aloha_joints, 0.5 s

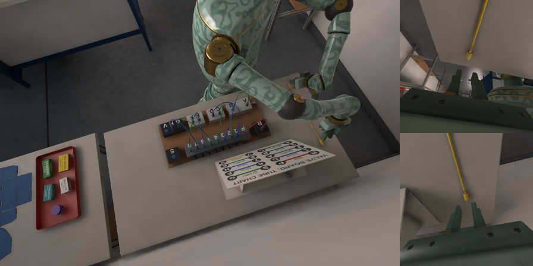R joints 92 13 -113 61 -128 82 -105, 624 -160 886, 25 -25 -93, 68 73 -1, 24. L joints 99 -4 -129 75 -92 107 -12, 372 73 887, -46 44 -77, -70 -72 0, 24. Torso joints 345. Base. Camera 282 -682 1801, -22 25 -94, 87 50 -7
[1.720, -0.070, -2.258, 1.302, -1.600, 1.876, -0.207, 0.21, 1.610, 0.224, -1.972, 1.065, -2.228, 1.437, -1.835, 0.21, 0.345, 0.000, 0.000, 0.000]

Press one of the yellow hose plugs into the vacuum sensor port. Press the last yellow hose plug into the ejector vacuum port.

[1.612, -0.106, -2.282, 1.172, -1.627, 1.854, -0.225, 0.21, 1.519, 0.186, -1.972, 0.947, -2.237, 1.353, -1.834, 0.21, 0.344, 0.000, 0.000, 0.000]
